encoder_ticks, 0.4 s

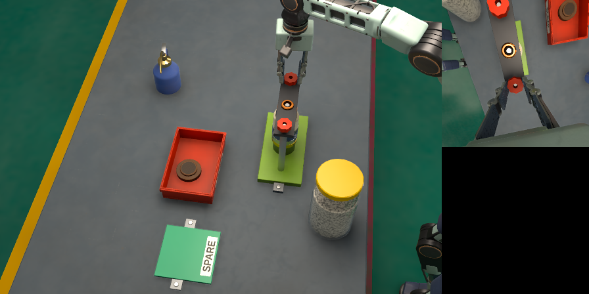R joints 1 45 -25 55 18 83 -124, 638 -135 240, 0 1 -100, 98 21 0, 37. Torso joints 438. Camera 444 967 1416, 21 -56 -80, -95 -30 -4
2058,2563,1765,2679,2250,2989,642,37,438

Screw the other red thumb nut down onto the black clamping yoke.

2007,2583,1654,2680,2327,3002,1187,0,438
